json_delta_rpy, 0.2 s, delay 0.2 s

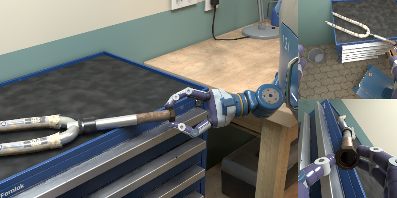R 367 -239 986, 97 23 -2, 14 -52 84, 29, tips 0 -24 145, 12 22 146, -12 22 146. L 571 193 1417, 35 -58 -74, -83 -56 4, 126, tips 0 75 145, 12 -74 147, -12 -74 147. Camera 400 717 1474, 2 -91 -42, -100 -2 -2

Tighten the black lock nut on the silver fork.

{"right": {"position": {"x": 0.1, "y": -0.4, "z": -0.5}, "grip": 0.35, "thumb": {"thumb_x": 0.0, "thumb_y": -5.1, "thumb_z": 0.3}, "index": {"index_x": 0.0, "index_y": 6.3, "index_z": 0.1}, "middle": {"middle_x": 0.0, "middle_y": 5.6, "middle_z": 0.2}}}
